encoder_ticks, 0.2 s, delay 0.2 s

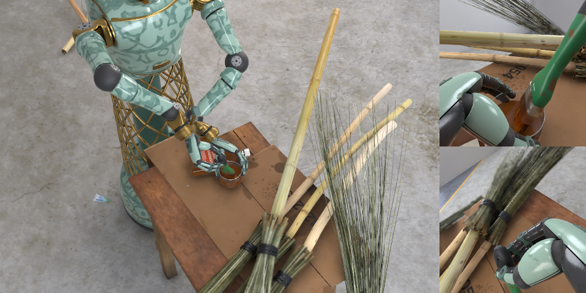R joints 105 11 40 101 23 44 36, 499 -8 182, 44 76 -48, 64 -64 -43, 9, tips 13 26 105, 18 47 104, 4 48 104. L joints 56 7 70 76 6 85 -1, 460 41 48, 62 -31 -72, -45 -89 0, 64, tips 13 -2 105, 17 -78 105, 3 -79 105. Torso joints 554. Camera 1531 -519 1589, -58 29 -76, 50 87 -5
3246,2174,2499,3193,2308,2548,2462,9,13,26,105,18,47,104,4,48,104,2685,2124,2840,2918,2114,3017,2039,64,13,-2,105,17,-78,105,3,-79,105,554

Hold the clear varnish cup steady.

3204,2231,2503,3126,2280,2419,2468,0,14,39,102,18,42,103,4,42,102,2685,2124,2840,2919,2113,3018,2040,49,13,-16,104,17,-69,106,3,-76,105,554
